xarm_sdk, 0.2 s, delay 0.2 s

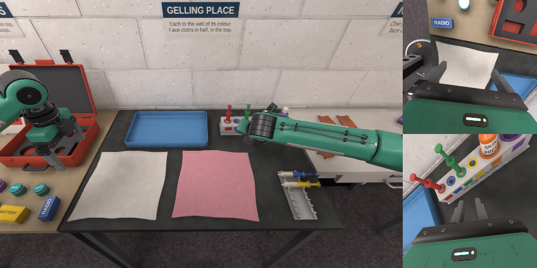R 663 -183 874, 65 -4 -76, -35 -90 -25, 27. L 495 394 966, 0 -1 -100, 100 1 0, 110. Base. Head 0 44. Camera 137 1 1386, 72 0 -70, 0 -100 0
right.set_servo_cartesian([663.2, -183.5, 874.4, -161.4, -37.0, -32.5])
right.set_gripper_position(208)
left.set_servo_cartesian([495.2, 393.9, 965.9, -179.9, 0.3, 90.7])
left.set_gripper_position(850)
base.move(0.0, 0.0, 0.0)
head.move(0.1, 44.1)

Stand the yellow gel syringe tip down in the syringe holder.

right.set_servo_cartesian([623.5, -219.3, 870.9, -160.1, -22.6, -43.5])
left.set_servo_cartesian([495.2, 393.6, 966.0, -179.9, 0.3, 90.7])
head.move(0.1, 44.0)
